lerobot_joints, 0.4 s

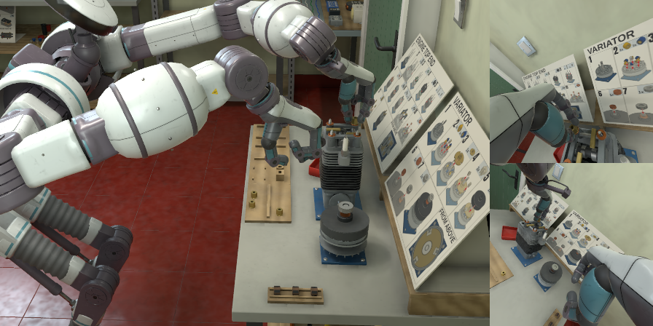R joints -5 106 61 101 102 -68 7, 719 -443 287, 0 0 -100, 94 35 0, 9, tips 24 37 133, 26 79 135, 9 54 93. L joints 142 6 -90 73 64 -103 96, 880 -112 242, 5 3 -100, -82 -57 -6, 0, tips 12 -46 153, 34 -67 154, 9 -55 88. Torso joints 276. Base. Camera 686 -1513 896, -5 87 -49, 100 5 -1
{"right_j1.pos": -5.4, "right_j2.pos": 106.3, "right_j3.pos": 61.0, "right_j4.pos": 101.4, "right_j5.pos": 102.0, "right_j6.pos": -67.9, "right_j7.pos": 6.6, "right_grip.pos": 7, "right_thumb_x.pos": 24.0, "right_thumb_y.pos": 37.5, "right_thumb_z.pos": 133.0, "right_index_x.pos": 26.2, "right_index_y.pos": 78.8, "right_index_z.pos": 135.4, "right_middle_x.pos": 8.8, "right_middle_y.pos": 54.1, "right_middle_z.pos": 92.7, "left_j1.pos": 141.5, "left_j2.pos": 5.8, "left_j3.pos": -89.7, "left_j4.pos": 72.5, "left_j5.pos": 63.6, "left_j6.pos": -102.7, "left_j7.pos": 95.7, "left_grip.pos": 0, "left_thumb_x.pos": 11.8, "left_thumb_y.pos": -45.7, "left_thumb_z.pos": 153.1, "left_index_x.pos": 34.0, "left_index_y.pos": -67.1, "left_index_z.pos": 154.4, "left_middle_x.pos": 9.0, "left_middle_y.pos": -54.6, "left_middle_z.pos": 87.5, "t1.pos": 275.8, "forward.pos": 0.0, "left.pos": 0.0, "turn_left.pos": 0.0}

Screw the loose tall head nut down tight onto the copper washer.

{"right_j1.pos": -5.4, "right_j2.pos": 106.3, "right_j3.pos": 61.0, "right_j4.pos": 101.4, "right_j5.pos": 102.0, "right_j6.pos": -67.9, "right_j7.pos": 6.6, "right_grip.pos": 8, "right_thumb_x.pos": 24.2, "right_thumb_y.pos": 37.5, "right_thumb_z.pos": 133.1, "right_index_x.pos": 25.8, "right_index_y.pos": 78.8, "right_index_z.pos": 135.3, "right_middle_x.pos": 8.8, "right_middle_y.pos": 54.2, "right_middle_z.pos": 92.3, "left_j1.pos": 141.5, "left_j2.pos": 5.8, "left_j3.pos": -89.7, "left_j4.pos": 72.5, "left_j5.pos": 63.6, "left_j6.pos": -102.6, "left_j7.pos": 95.7, "left_grip.pos": 0, "left_thumb_x.pos": 8.8, "left_thumb_y.pos": -43.3, "left_thumb_z.pos": 152.0, "left_index_x.pos": 36.7, "left_index_y.pos": -71.8, "left_index_z.pos": 153.8, "left_middle_x.pos": 9.0, "left_middle_y.pos": -54.6, "left_middle_z.pos": 87.2, "t1.pos": 275.8, "forward.pos": 0.0, "left.pos": 0.0, "turn_left.pos": 0.0}
